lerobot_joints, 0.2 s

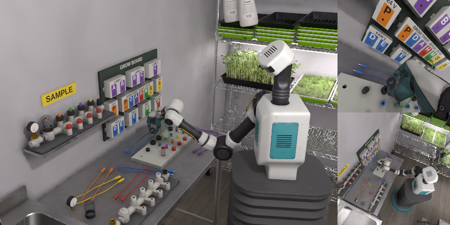R joints 28 14 102 -15 -84 32, 562 -385 125, 20 -15 -97, 77 -59 25, 16, tips 15 25 124, 15 67 125, 7 45 63, -10 43 56, -22 42 51. Torso joints 341. Base. Camera 300 1307 975, 9 -91 -40, -99 -10 0
{"j1.pos": 28.0, "j2.pos": 14.0, "j3.pos": 101.8, "j4.pos": -15.0, "j5.pos": -84.5, "j6.pos": 31.9, "grip.pos": 16, "thumb_x.pos": 15.2, "thumb_y.pos": 25.3, "thumb_z.pos": 123.9, "index_x.pos": 15.2, "index_y.pos": 66.7, "index_z.pos": 125.3, "middle_x.pos": 6.7, "middle_y.pos": 44.8, "middle_z.pos": 62.9, "ring_x.pos": -10.0, "ring_y.pos": 43.3, "ring_z.pos": 55.7, "little_x.pos": -21.9, "little_y.pos": 42.0, "little_z.pos": 50.6, "t1.pos": 340.7, "forward.pos": 0.0, "left.pos": 0.0, "turn_left.pos": 0.0}

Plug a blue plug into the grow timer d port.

{"j1.pos": 28.1, "j2.pos": 13.8, "j3.pos": 101.8, "j4.pos": -15.1, "j5.pos": -84.5, "j6.pos": 31.8, "grip.pos": 1, "thumb_x.pos": 16.3, "thumb_y.pos": 33.8, "thumb_z.pos": 122.2, "index_x.pos": 16.3, "index_y.pos": 58.0, "index_z.pos": 123.3, "middle_x.pos": 6.8, "middle_y.pos": 44.8, "middle_z.pos": 62.8, "ring_x.pos": -10.1, "ring_y.pos": 43.6, "ring_z.pos": 55.6, "little_x.pos": -21.5, "little_y.pos": 42.0, "little_z.pos": 50.5, "t1.pos": 340.7, "forward.pos": -9.1, "left.pos": -20.9, "turn_left.pos": -5.3}
